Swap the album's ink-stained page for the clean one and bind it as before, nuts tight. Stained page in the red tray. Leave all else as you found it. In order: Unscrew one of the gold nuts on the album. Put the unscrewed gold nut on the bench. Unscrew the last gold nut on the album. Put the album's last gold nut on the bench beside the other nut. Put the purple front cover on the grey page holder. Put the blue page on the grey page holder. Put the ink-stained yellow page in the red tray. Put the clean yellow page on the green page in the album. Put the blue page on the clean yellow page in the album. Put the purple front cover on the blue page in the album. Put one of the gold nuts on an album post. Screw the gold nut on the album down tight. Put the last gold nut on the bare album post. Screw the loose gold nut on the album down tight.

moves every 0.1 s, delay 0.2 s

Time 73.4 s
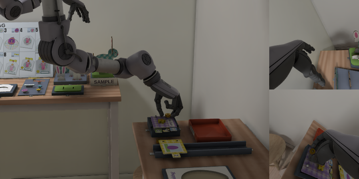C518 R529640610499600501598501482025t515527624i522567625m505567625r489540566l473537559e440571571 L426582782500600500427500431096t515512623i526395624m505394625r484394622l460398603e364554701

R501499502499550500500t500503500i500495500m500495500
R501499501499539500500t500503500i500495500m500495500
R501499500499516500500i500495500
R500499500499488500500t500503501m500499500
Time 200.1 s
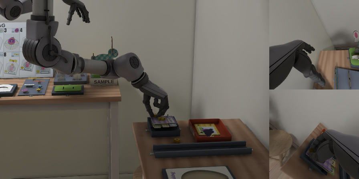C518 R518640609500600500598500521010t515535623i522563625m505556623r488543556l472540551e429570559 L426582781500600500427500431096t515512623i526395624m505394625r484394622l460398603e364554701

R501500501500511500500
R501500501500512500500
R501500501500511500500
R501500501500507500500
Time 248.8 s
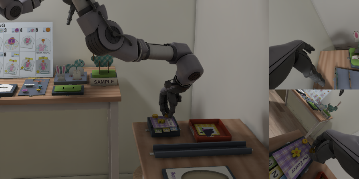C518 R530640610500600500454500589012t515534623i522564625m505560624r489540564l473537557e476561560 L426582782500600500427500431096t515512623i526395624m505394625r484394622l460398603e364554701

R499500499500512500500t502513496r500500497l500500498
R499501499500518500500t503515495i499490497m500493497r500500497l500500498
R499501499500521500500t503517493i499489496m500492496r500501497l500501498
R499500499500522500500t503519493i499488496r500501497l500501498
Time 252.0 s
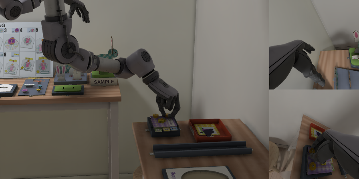C518 R529641610500600500592500462010t513535623i522563625m505558624r488543556l472540551e441571574 L426582781500600500427500431096t515512623i526395624m505394625r484394622l460398603e364554701

hold
hold
hold
hold
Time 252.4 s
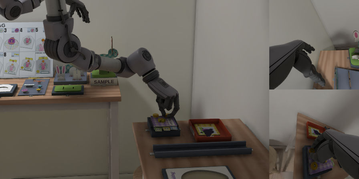C518 R529640610500600500590500456010t514535623i522563625m505557624r488543556l472540551e442571575 L426582781500600500427500431096t515512623i526395624m505394625r484394622l460398603e364554701

hold
R501500501500504500500
R501500501500509500500
R501500501500514500500
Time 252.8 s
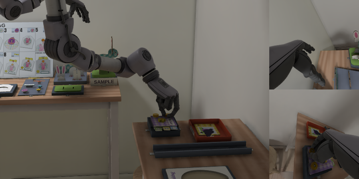C518 R529641610500600500589500454010t515535623i522563625m505557624r488543556l472540551e442571576 L426582781500600500427500431096t515512623i526395624m505394625r484394622l460398603e364554701

R501500501500517500500m500497499
R500500502500519500500
R500499502500520501500
R500500501500519501500
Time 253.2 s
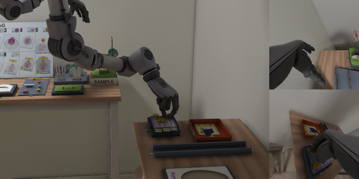C518 R529641610500600500576500435010t515535623i522563625m505557624r488543556l472540551e445570581 L426582782500600500427500431096t515512623i526395624m505394625r484394622l460398603e364554701

R500500501499518500500
R500500501499519500500t505515495i499488496m500496498
R500500501500518501500t504517494i499487495m500495497
R501500501500511501500t504518493i499486495
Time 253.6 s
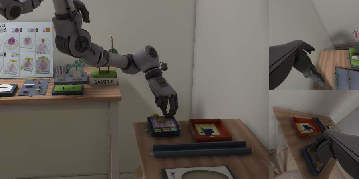C518 R529641610500600499555499416011t516535623i522564625m505558625r488543556l472540551e450568587 L426582782500600500427500431096t515512623i526395624m505394625r484394622l460398603e364554701

Rm500496498
R501499501500501500500t505519493i499484495m500495499
hold
hold
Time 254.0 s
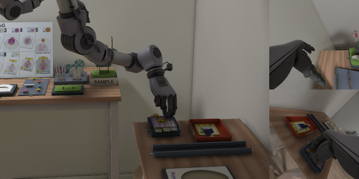C518 R528641610500600499546499411010t515536623i522564625m505557624r488543556l472540551e453567589 L426582781500600500427500431096t515512623i526395624m505394625r484394622l460398603e364554701

hold
R501500501500507500500
R501500501500514500500
R501500501500517500500
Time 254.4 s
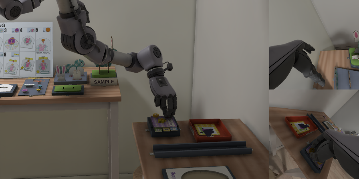C518 R528640610500600499542499409009t515536623i522564626m505556624r488543556l472540551e454567590 L426582781500600500427500431096t515512623i526395624m505394625r484394622l460398603e364554701

R501500501501518500500
R501500501501518500500
R501500501500517500500
R501500501500511501500
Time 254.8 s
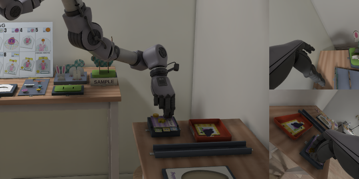C518 R529641611500600500518500402009t514536623i522564626m505556624r488543556l472540551e460564594 L426582781500600500427500431096t515512623i526395624m505394625r484394622l460398603e364554701

Rt507518493i499483494m500498499
hold
R501501501500500500500
hold
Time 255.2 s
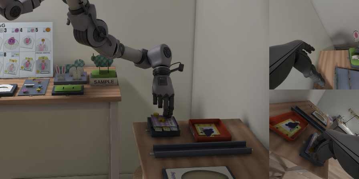C518 R528640611499600500508500400008t514536623i522564626m505554623r488543556l472540551e462563596 L426582781500600500427500431096t515512623i526395624m505394625r484394622l460398603e364554701

hold
Rm500501500
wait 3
R500500500500500500500
hold
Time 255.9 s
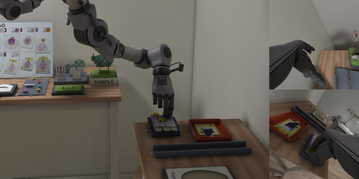C518 R528640611500600499508499400008t514537623i522564626m505555623r488543556l472540551e462562596 L426582781500600500427500431096t515512623i526395624m505394625r484394622l460398603e364554701

Rt507517494m500495497
hold
R500500500
hold
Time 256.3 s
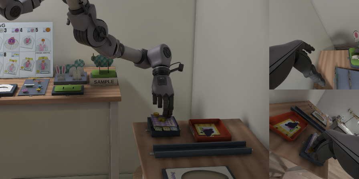C518 R528640611500600499508499400006t515536623i522564626m505551621r488543556l472540551e462563596 L426582782500600500427500431096t515512623i526395624m505394625r484394622l460398603e364554701

hold
hold
Rt503512496i499487496
Rt501503499i500496499
Rt500499500i500501500
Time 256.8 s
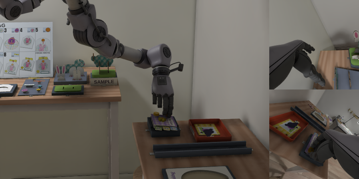C518 R528640611500600499508499400006t516536623i522564626m505550621r488543556l472540551e462563596 L426582782500600500427500431096t515512623i526395624m505394625r484394622l460398603e364554701

Rm500501500
R501500500
hold
Rt501498500i500502500m500504501
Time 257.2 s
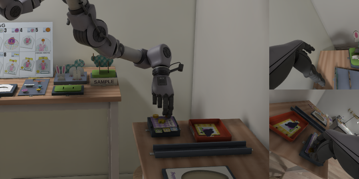C518 R528640611499600499508499400009t515534624i522566626m505551620r488543556l472540551e462563596 L426582782500600500427500431096t515512623i526395624m505394625r484394622l460398603e364554701

Rt501497500i500503500m500505501
Rm500505501
Rt500499500i500501500m500505501
Rt500499500m500505501
Rt499495500i500502499m500512503r500498504l500499503
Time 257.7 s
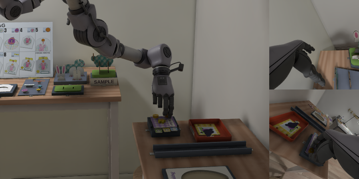C518 R528640611500600499508499400015t516532624i522569626m505555621r488543556l472540551e462563596 L426582782500600500427500431096t515512623i526395624m505394625r484394622l460398603e364554701

Ri500501500m500513504r500499505l501498505
Rt499495501i500499500m500508503r500499505l501498506
Ri500499500r500499506l500499505
Rl500500504
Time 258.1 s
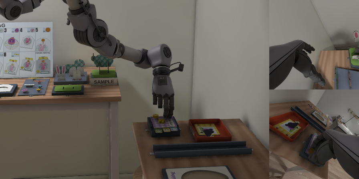C518 R528640611500600499508499400027t515527624i522570626m505568625r488541561l473538555e462563596 L426582782500600500427500431096t515512623i526395624m505394625r484394622l460398603e364554701

Rr500499504
Rl500500501
hold
R500500500500497500500
R501501500501486500500
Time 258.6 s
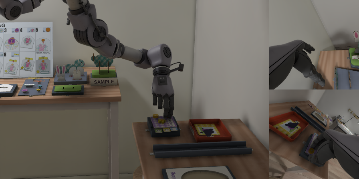C518 R528640611500600499508499400028t515525625i522569625m505568625r489540566l473538559e462563596 L426582782500600500427500431096t515512623i526395624m505394625r484394622l460398603e364554701

R502502500501475500500
R501502499500466500500
R501501500500459500500
R500501499500457500500
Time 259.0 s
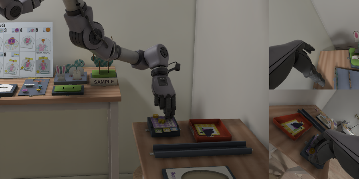C518 R529641611499600500534500406028t515525625i522569625m505568625r489540566l473538559e455566591 L426582782500600500427500431096t515512623i526395624m505394625r484394622l460398603e364554701

R500500499501458499500
R501500499501463499500
R501500499500470500500
R501500499500483500500
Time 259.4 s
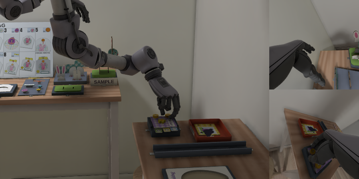C518 R529641611499600500582500443028t515525625i522569625m505568625r489540566l473538559e444570578 L426582782500600500427500431096t515512623i526395624m505394625r484394622l460398603e364554701

hold
hold
Rt500501500m500501500
Rt500505500i500496500m500497500
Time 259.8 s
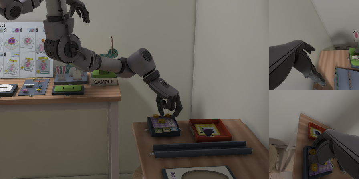C518 R529641610500600499592500462028t515525625i522569625m505568625r489540566l473538559e442571575 L426582782500600500427500431096t515512623i526395624m505394625r484394622l460398603e364554701

Rt500506500i499493500m500493500
Rt500506500i500495500m500490500
Rt500505500i500495500m500496500
Rm500499500
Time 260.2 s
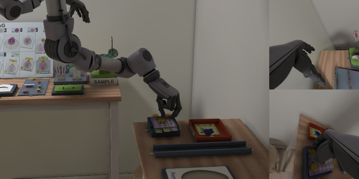C518 R529641610500600499592500461017t515530625i522563625m505562625r489540566l473538559e442571575 L426582782500600500427500431096t515512623i526395624m505394625r484394622l460398603e364554701

Rt501508498i500497499m500498499r500500499
Rt501515495i500494498m500494497r500500497l500500497
R500501500t502520493i499491497m500491496
Rt502518493m500492496r500500497
Rt502519493i499490496m500491496r500500497l500500498
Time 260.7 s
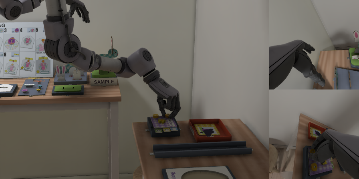C518 R529641610499600499592500461012t515533624i522561625m505560624r489540563l473538557e442571575 L426582782500600500427500431096t515512623i526395624m505394625r484394622l460398603e364554701

Ri499490497l500500498
Rm500491497r500500497l500500498
Rl500501498
R500500500500505500500t503522492i499489496m500490496r500501497l500501498
R500500500500512500500l500501498
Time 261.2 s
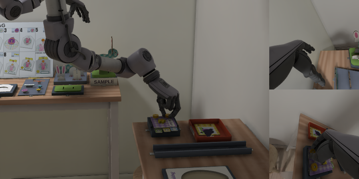C518 R529641610500600499592500461012t515533624i522560625m505560625r489540560l473538554e442571575 L426582782500600500427500431096t515512623i526395624m505394625r484394622l460398603e364554701

R501500501500516500500r500501498l500501498
R501500501500517500500r500501498
R500500500500518500500
R500500500500518500500
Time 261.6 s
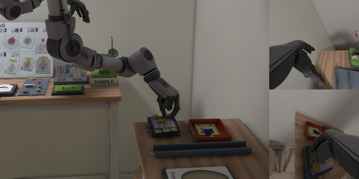C518 R530641610500600500584500446012t513533624i522560625m505560625r488541557l472539552e445570579 L426582782500600500427500431096t515512623i526395624m505394625r484394622l460398603e364554701

R500500500500515500500
R500500500500510500500
R500500500500507500500t508522492i499490497m500489495r500501500l500501499
R500500500500499500500
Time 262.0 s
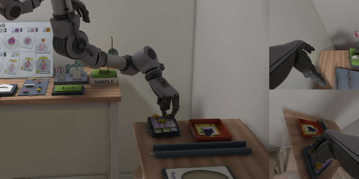C518 R530641610500600500570500428012t511533624i522560625m505560625r488542556l472540551e448569584 L426582782500600500427500431096t515512623i526395624m505394625r484394622l460398603e364554701

hold
hold
hold
hold
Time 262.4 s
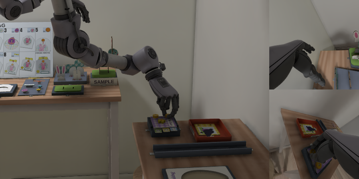C518 R530641610500600500569500428012t514533624i522560625m505560625r488543556l472541550e448569584 L426582781500600500427500431096t515512623i526395624m505394625r484394622l460398603e364554701

Rt502517494i499493497m500491496
Rt500503499i500499499m500499499
Rt499496501i500502501m500502501
Rt499496501i500502501m500502501
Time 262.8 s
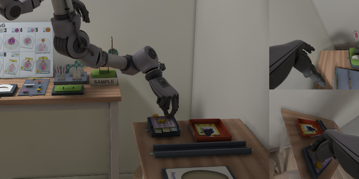C518 R530641611500600500569500428007t518536623i521558624m505559624r488543556l472541550e448569584 L426582782500600500427500431096t515512623i526395624m505394625r484394622l460398603e364554701

Ri500502500m500502500
Rt500498500i500502500m500502500
Rt500497500i500503500m500504500
Rt499494500i501507500m500507500r500499502l500499502
Rt499492500i501511500m500508500r500499505l501498505
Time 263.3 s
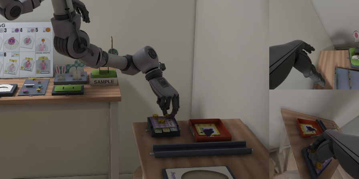C518 R530641610500600500569500428016t517531624i522562625m505562625r488543556l472541550e448569584 L426582782500600500427500431096t515512623i526395624m505394625r484394622l460398603e364554701

Rt499494500i501508500r500499505l501498506
Ri500503500r500499506l500498506
Rr500499505
Rt499499500r500499504l500500503
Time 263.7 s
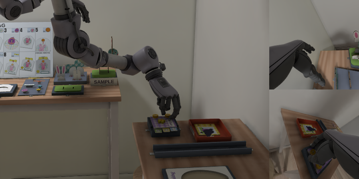C518 R530641610500600500569500428032t516524624i523571625m505570625r488541562l473538557e448569584 L426582782500600500427500431096t515512623i526395624m505394625r484394622l460398603e364554701

hold
Rl500500501
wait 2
R500495500
R500489500
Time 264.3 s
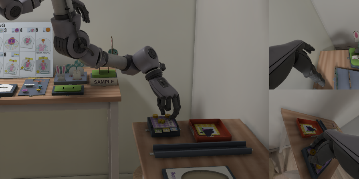C518 R530641610500600500569500428032t515523624i523571625m505570625r489540566l473538560e448569584 L426582782500600500427500431096t515512623i526395624m505394625r484394622l460398603e364554701

R500481500
R500474500
R500470500
R500469500
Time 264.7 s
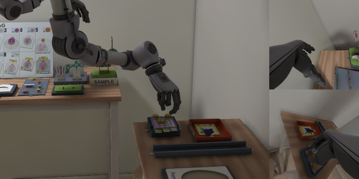C518 R530633611500600500569500428032t515523624i523571625m505570625r489540566l473538560e446569582 L426582782500600500427500431096t515512623i526395624m505394625r484394622l460398603e364554701

R500469500
R500471500
R500478500
R500485500
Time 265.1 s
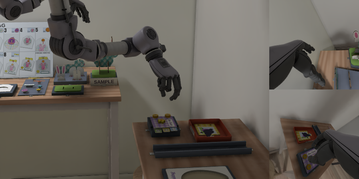C518 R529620610500600500569500428032t515523624i523571625m505570625r489540566l473538560e445570582 L426582782500600500427500431096t515512623i526395624m505394625r484394622l460398603e364554701

R500493500
hold
hold
hold
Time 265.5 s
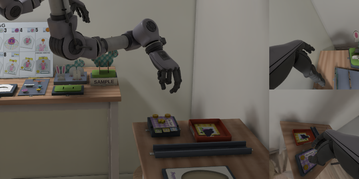C518 R529616610500600500569500428032t515523624i523571625m505570625r489540566l473538560e444570582 L426582782500600500427500431096t515512623i526395624m505394625r484394622l460398603e364554701

hold
hold
hold
hold
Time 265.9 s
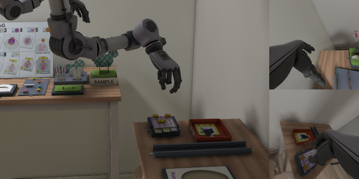C518 R529616610500600500569500428032t515523624i523571625m505570625r489540566l473538560e445570582 L426582782500600500427500431096t515512623i526395624m505394625r484394622l460398603e364554701

hold
hold
hold
hold
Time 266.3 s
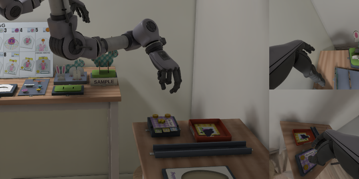C518 R529616610500600500569500428032t515523624i523571625m505570625r489540566l473538560e445570582 L426582782500600500427500431096t515512623i526395624m505394625r484394622l460398603e364554701

done
